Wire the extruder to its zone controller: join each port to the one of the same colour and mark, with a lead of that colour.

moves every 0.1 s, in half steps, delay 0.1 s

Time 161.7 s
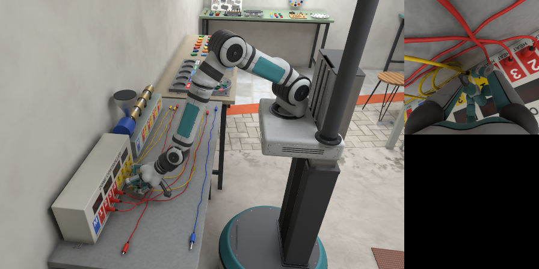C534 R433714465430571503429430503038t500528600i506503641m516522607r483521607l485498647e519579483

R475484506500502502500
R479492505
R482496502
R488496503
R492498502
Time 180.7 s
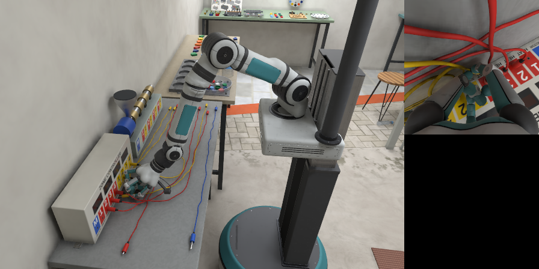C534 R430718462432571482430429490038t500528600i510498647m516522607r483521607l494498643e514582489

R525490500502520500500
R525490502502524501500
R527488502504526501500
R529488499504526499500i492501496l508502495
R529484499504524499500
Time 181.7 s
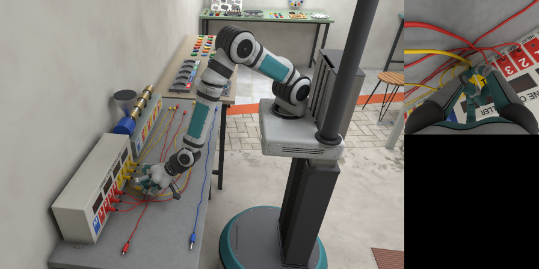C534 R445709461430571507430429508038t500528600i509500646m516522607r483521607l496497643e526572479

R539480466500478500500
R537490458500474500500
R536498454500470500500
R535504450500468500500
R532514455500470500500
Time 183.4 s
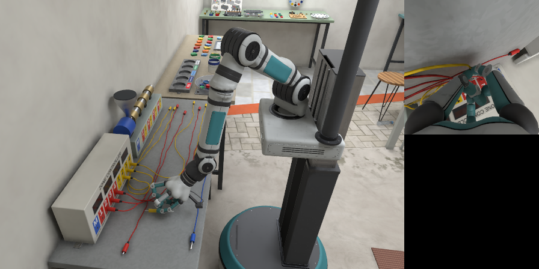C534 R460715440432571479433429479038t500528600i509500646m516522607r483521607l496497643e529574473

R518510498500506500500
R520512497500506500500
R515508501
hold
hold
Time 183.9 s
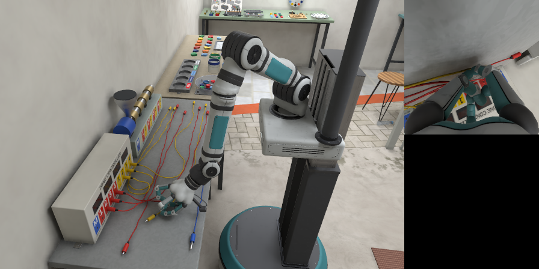C534 R463718439432571481432429481038t500528600i508500646m516522607r483521607l497497642e529576470

Ri501497500l499501502
R502498501i509495501l487497504
Ri509495501
Ri509496501l488497502
Rl492498502
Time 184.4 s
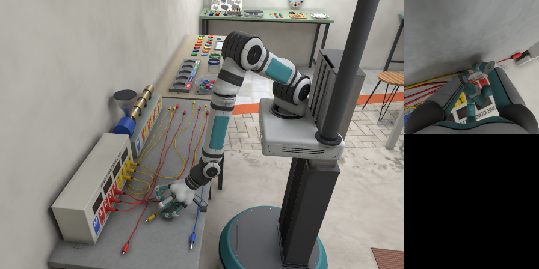C534 R463718439432571481432429481038t500528600i516495646m516522607r483521607l486495645e529576470

hold
Rl497499501
hold
hold
hold
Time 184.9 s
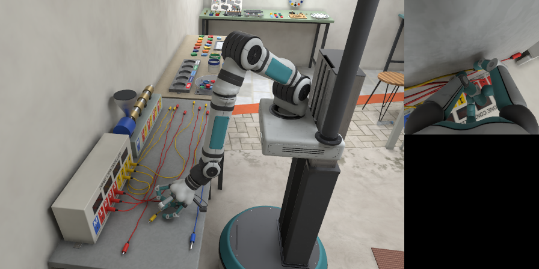C534 R463718439432571481432429481038t500528600i519494647m516522607r483521607l482495646e530576470

hold
hold
hold
hold
hold
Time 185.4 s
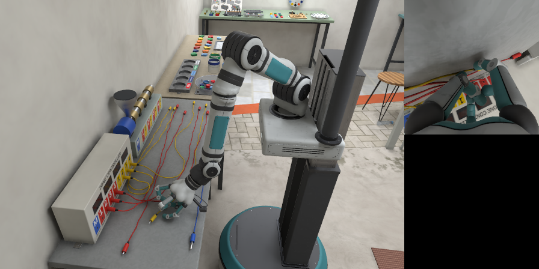C534 R463718439432571481432429481038t500528600i519494647m516522607r483521607l482495646e530576470

hold
hold
hold
R500486502
R500472502500496500500
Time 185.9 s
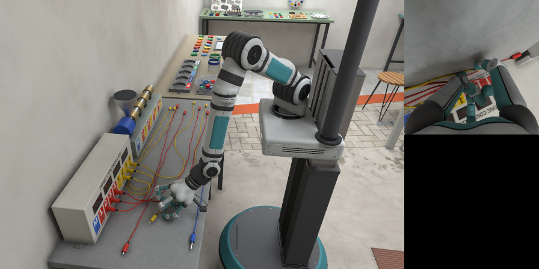C534 R463717439432571481432429481038t500528600i519494647m516522607r483521607l481494646e530575470

R498460500500484498500
R496458499501474496500
R494466499503466495500
R492476500503462495500
R492484500501462496500
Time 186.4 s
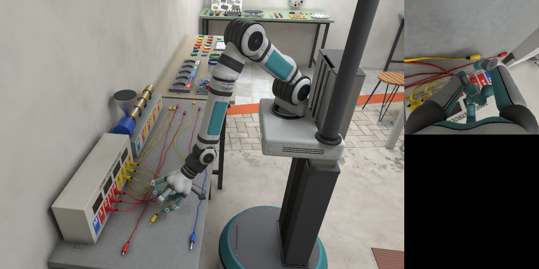C534 R462708438441573467436432463038t500528600i519494647m516522607r483521607l481494647e531567480

R493486498503462495500
R493486498503464495500
R494488499503466495500
R496488499503466497500
R496488499503466497500
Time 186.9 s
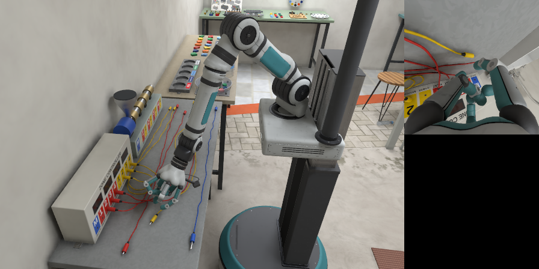C534 R460705437458577452450436442038t500528600i519494647m516522607r483521607l481494647e528566487

R496488499503466497500
R496490499503468497500
R496492499503472497500
R498492499501478498500
R500492500502484500500
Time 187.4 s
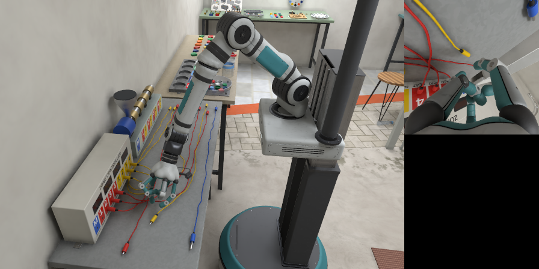C534 R458703436474579445466439428038t500528600i519494647m516522607r483521607l481494647e525567491

R500494500502490500500
R500496502500494500500
R502498501500496500500
R502498501
hold
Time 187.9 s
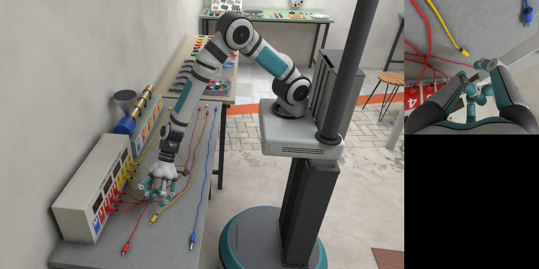C534 R458703436477580444470440426038t500528600i519494647m516522607r483521607l481494647e525567492

hold
hold
R500504500498502500500
R500514498495502503500
R497530495489502505500
R496544491485504506500
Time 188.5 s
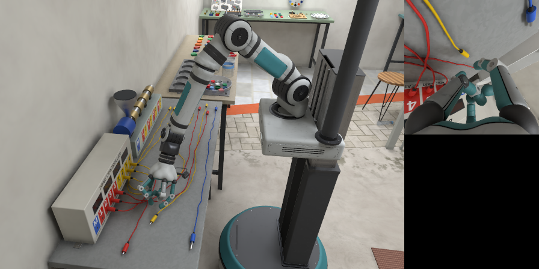C534 R457706435475577441470436429038t500528600i519494647m516522607r483521607l481494647e522571491

R494548491485504506500
R494546493487504507500
R497536497491504506500
R500526498
R500514500
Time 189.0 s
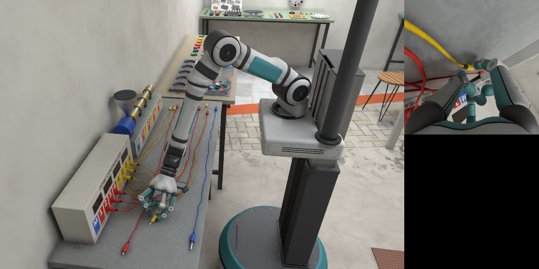C534 R455718433470570435471429436038t500528600i519494647m516522607r483521607l481494647e515581489

R502506501498500500500
R502504501i501498500
Ri502496500l499497501
Ri503494501l498494502
Ri503492502l497492502
Ri489498500l511499499
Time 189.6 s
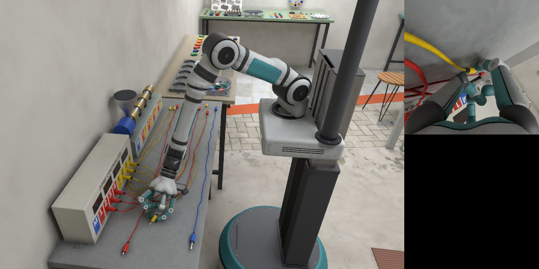C534 R455719433470569434471428437038t500528600i519495646m516522607r483521607l482495646e514583489

Ri486502496l516502494
Rl515503494
Ri496498499l506500497
Ri497495499l506498498
Ri497495500
Ri498495500
hold
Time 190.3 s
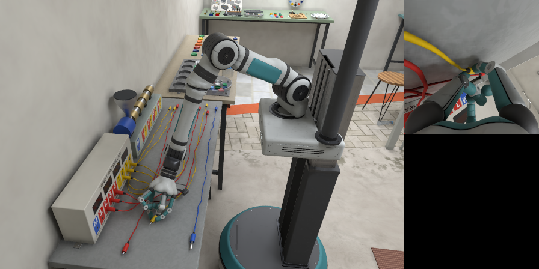C534 R455719433470569434471428437038t500528600i513496646m516522607r483521607l489496645e514583489

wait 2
Ri481505488l519507486
Ri481505487
Rl518506487
Ri482502489l517501489
hold
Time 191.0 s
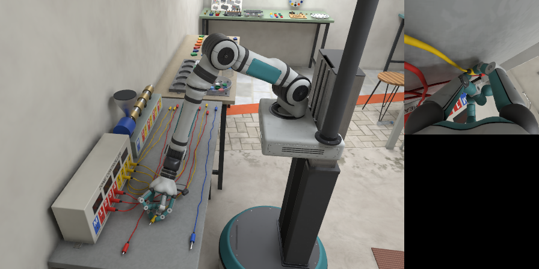C534 R455719433470569435471428437038t500528600i513500644m516522607r483521607l490500644e514583489

hold
hold
hold
hold
R502484501
R501470506500504500500
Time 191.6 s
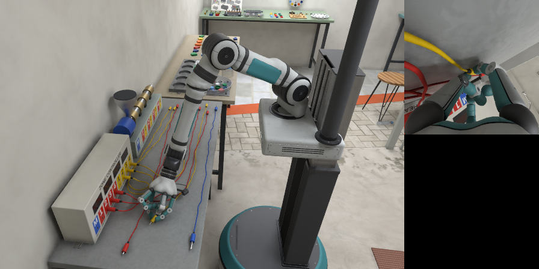C534 R455718433470569435471428437038t500528600i513500645m516522607r483521607l490500644e515582489

R496454516500516500500
R492448525502526500500
R487454532502534500500
R484468537500540500500
R482480537500542500500
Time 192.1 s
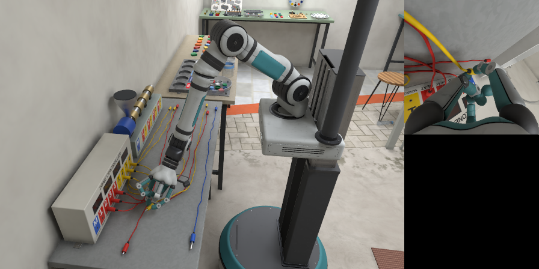C534 R452707440454570445455429446038t500528600i513500645m516522607r483521607l490500644e522571490

R484486537502542500500
R485490539502542500500
R483492539502542500500
R482496537501542498500
R482496537500544498500
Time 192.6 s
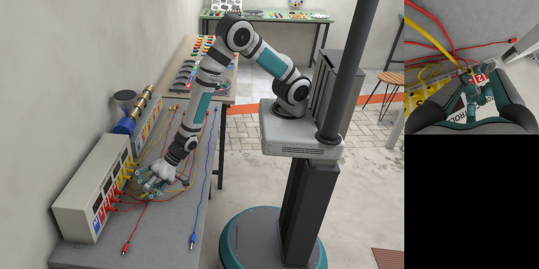C534 R446705451438571467437430467038t500528600i513500645m516522607r483521607l490500644e525568489

R483498539500544500500
R482502537502542500500
R482506537502542500500
R482510535500540500500
R479514532500536500500
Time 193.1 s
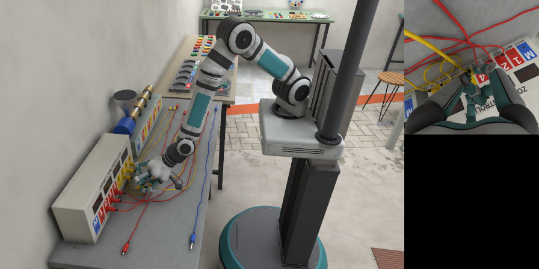C534 R440707461431572494428430494038t500528600i513500645m516522607r483521607l490500644e525570485

R477520530500530498500
R477524522500522498500
R480528517500514500500
R484520510500508502500
R491510504
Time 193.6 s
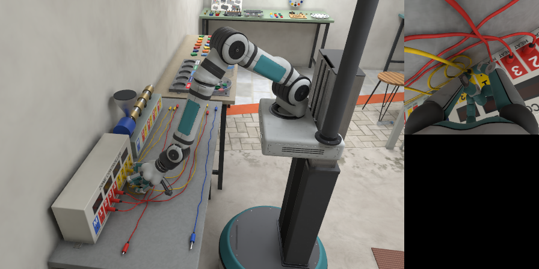C534 R434713466431572506428431507038t500528600i513500645m516522607r483521607l490500644e520578483

R499504502500500500500
hold
hold
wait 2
R497494503
R490490502
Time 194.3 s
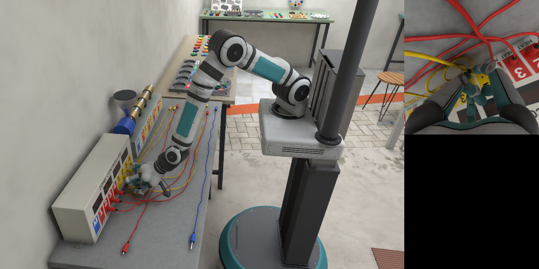C534 R433714467432573506428431507038t500528600i513500645m516522607r483521607l490500644e519578483

R484484504500500498500
R479482505
R477486506
R477492506
R483496504
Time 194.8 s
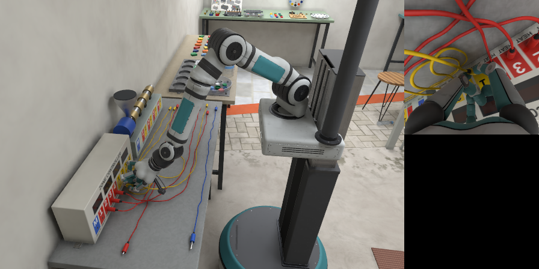C534 R428711467432573506427432507038t500528600i513500645m516522607r483521607l490500644e518578485

R488496503500500500500
R493496504
R493496504
R492498502
R494498501
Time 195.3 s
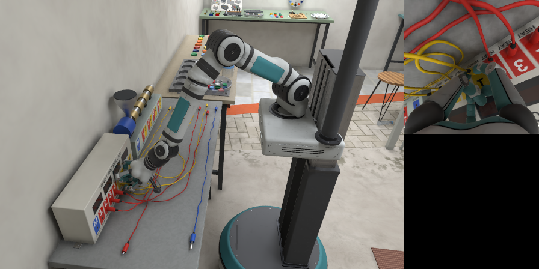C534 R424711468432573506427432507038t500528600i513499645m516522607r483521607l491499644e518579486

R497498503
hold
hold
R495496503
R491496504
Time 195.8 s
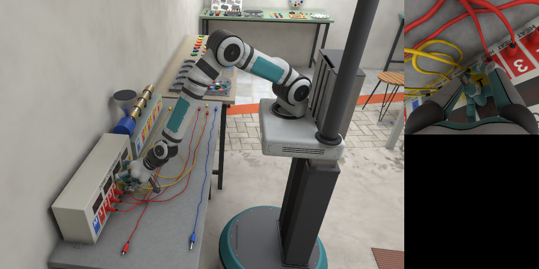C534 R424711468432573506427432507038t500528600i513498645m516522607r483521607l491498644e517579486

R489496505
R489496505
R486496503
hold
R491496504
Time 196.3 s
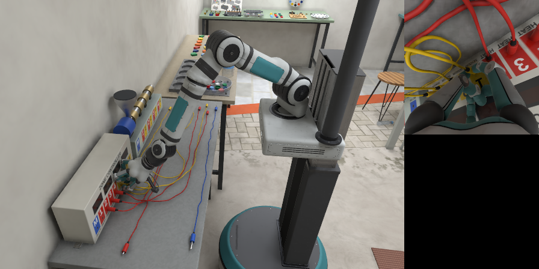C534 R422711468433574506427432507038t500528600i513496645m516522607r483521607l491495644e517580486

R491496504
hold
hold
Ri510497500l490497500
hold
Ri510497500
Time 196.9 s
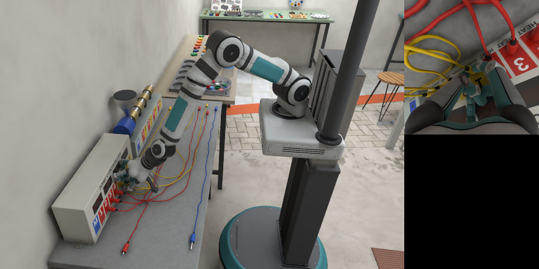C534 R422710468432573507427432507038t500528600i517494644m516522607r483520607l486494643e517580486

Ri510497500l490497499
Ri512497500l490497499
Ri514497502l490498499
Ri515498504l488498501
Ri513500506l483497504
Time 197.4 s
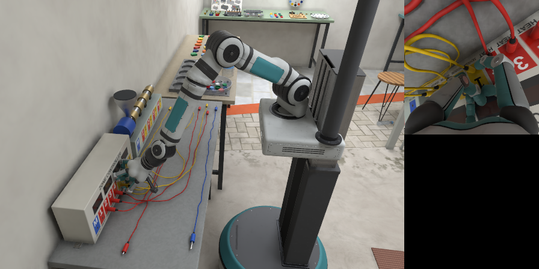C534 R422710468432573507428431508038t500528600i524491643m516522607r483519607l482493638e517580486

Ri507503505l479495508
Ri502506503l483494507
Ri499507502l489494506
Ri499507502l493493505
Ri497503501l497493504
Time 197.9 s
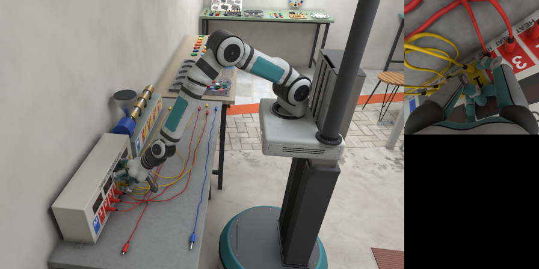C534 R422709468432573507428431507038t500528600i524497647m516522607r483520607l476492641e517580486

R501506504i496498499l501493504
R511508501500500500500i497495498l503493503
R522508497499502502500i500495498l502493503
R531508492499502504500l500493502
R528504495499502504500l495495502
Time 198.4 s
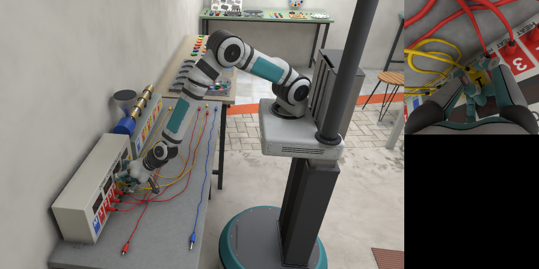C534 R425711467431572509429430508038t500528600i521493645m516522607r483521607l480486645e518579484

R518498498i501500501l497504501
R510498500l499507501
Rl501507501
R502498501i499500501
Rl501502500
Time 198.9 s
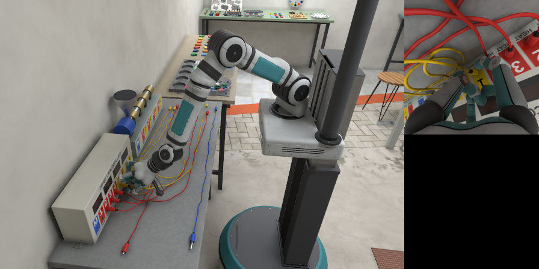C534 R427711466430571509430430509038t500528600i522493646m516522607r483521607l478492646e519579483

Ri490503500l509504500
Rl510504500
Ri490503500l510504500
Ri489504497l512504497
Ri491503497l510503497
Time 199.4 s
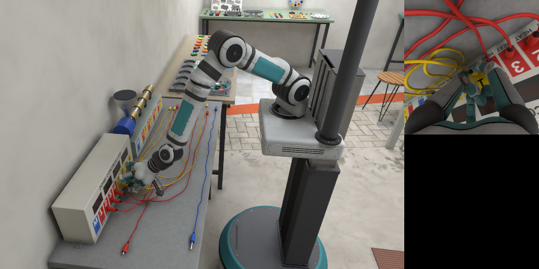C534 R427711466430571509429430509038t500528600i511496646m516522607r483521607l488496647e519579483

Rl512504495
Ri490503496l515505493
Ri486504494l516505492
Ri485503493l518505489
Ri482503490l520505486
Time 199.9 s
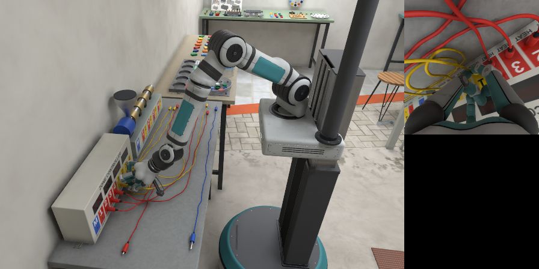C534 R428711466430571509429430509038t500528600i509498647m516522607r483521607l492499647e519579483

Ri479502486l520503487
Ri478501486
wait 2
R495496503
R489496505
R483494506
R477494508i494503495l505503495
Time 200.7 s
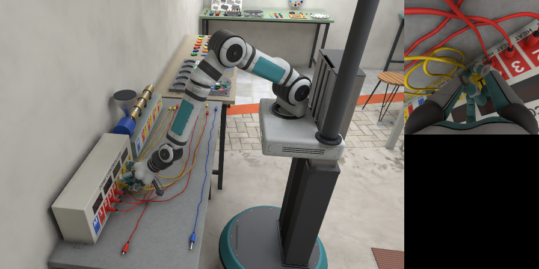C534 R427711467431571509429430509038t500528600i508495647m516522607r483521607l492495647e519579484

R471494507i493507493l506506494
R469496508i491511492l507510493
R469496508i487516488l512516489
R468496506i486520487l514520488
R468496506499502506500i487520489l512520490
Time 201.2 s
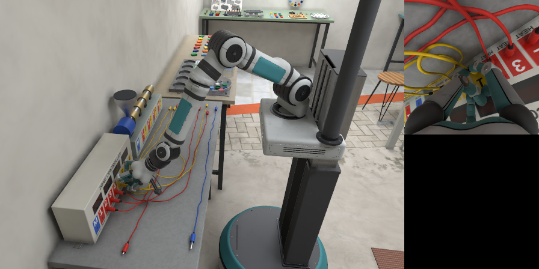C534 R425710467431572509428431508038t500528600i508496645m516522607r483521607l491495645e518580484

hold
hold
hold
R479494505
R486494503
R496496501
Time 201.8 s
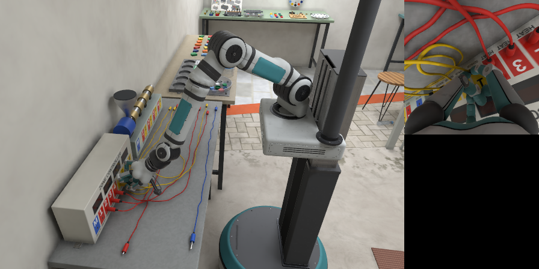C534 R426711467431572509429430509038t500528600i508500645m516522607r483521607l491499645e518580484

R504494501
R506494501i492494499l509495498
R506494501500500502500i489487498l512488497
Ri487488497l514488496
R507500502i485489493l517489492
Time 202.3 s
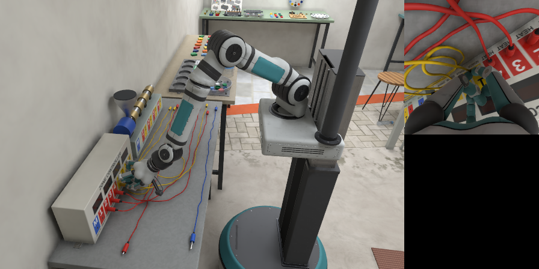C534 R427710467430570509430429509038t500528600i506498646m516522607r483521607l493498646e519578484

Ri484491490l518492490
Ri485492491l517493489
Ri509497501l492497501
Ri510498501l490498501
Rl490498501
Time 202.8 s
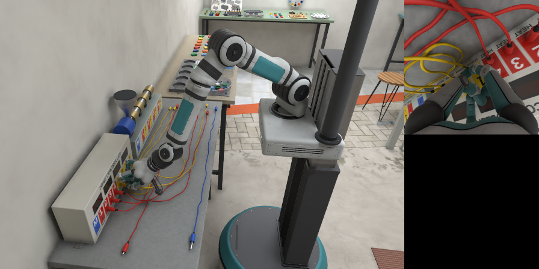C534 R427710467429570509430429509038t500528600i507496645m516522607r483521607l493496645e519578483

Ri510498500l490497500
R502498501i508499500l491498500
Ri504500500l495499500
Rl498500501
Rl500501500
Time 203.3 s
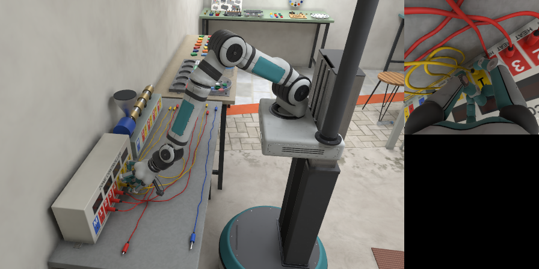C534 R428711467430571509430429509038t500528600i520493646m516522607r483521607l480492646e519579483

hold
hold
R512490499
R524480496500496500500
R534468486500486502500
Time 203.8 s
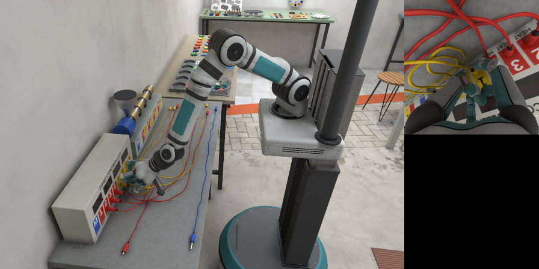C534 R430709466430571508430429508038t500528600i519493647m516522607r483521607l481493646e521576483

R539464476499476504500
R532470470499466506500
R519482467499460506500
R508492467498458507500
R504496466498458507500
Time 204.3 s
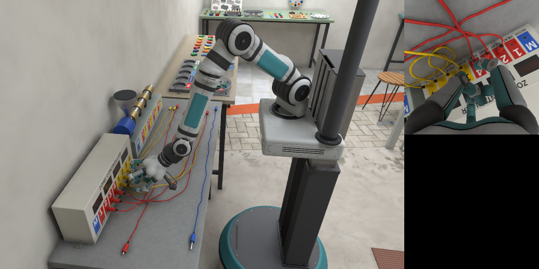C534 R436703457427567485435425486038t500528600i519493647m516522607r483521607l481493646e524570486

R503496464497458505500
R503494462497458505500
R503496460499458504500
R502496458499456502500
R501496454498456500500
